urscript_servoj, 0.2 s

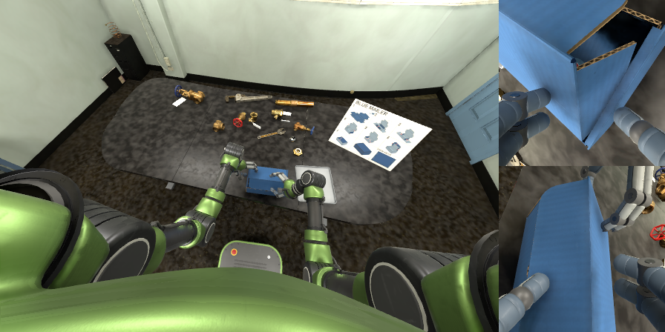R joints -1 -7 104 29 -102 -24, 473 -69 899, 47 67 -58, 74 6 67, 55, tips 0 -37 145, 12 35 146, -12 35 147. L joints -12 10 86 -4 -97 -60, 542 61 859, 19 -55 -81, -25 78 -58, 54, tips 0 36 145, 12 -35 147, -12 -35 147. Torso joints 706. Base. Camera 99 8 1696, 50 6 -86, 13 -99 0
servoj([-0.0219, -0.1157, 1.8114, 0.5059, -1.7840, -0.4250]) # right
rq_move(144) # right
set_thumb([0.000, -0.037, 0.145]) # right
set_index([0.012, 0.035, 0.146]) # right
set_middle([-0.012, 0.035, 0.147]) # right
servoj([-0.2086, 0.1681, 1.5040, -0.0766, -1.6962, -1.0505]) # left
rq_move(146) # left
set_thumb([0.000, 0.036, 0.145]) # left
set_index([0.012, -0.035, 0.147]) # left
set_middle([-0.012, -0.035, 0.147]) # left
set_torso([0.706])
set_base([0.000, 0.000, 0.0000])

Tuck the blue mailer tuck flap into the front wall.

servoj([-0.0696, -0.0826, 1.7115, 0.5058, -1.7001, -0.4148]) # right
set_thumb([0.000, -0.037, 0.146]) # right
servoj([-0.2163, 0.1846, 1.4713, -0.0893, -1.7094, -1.0281]) # left
rq_move(149) # left
set_index([0.012, -0.032, 0.147]) # left
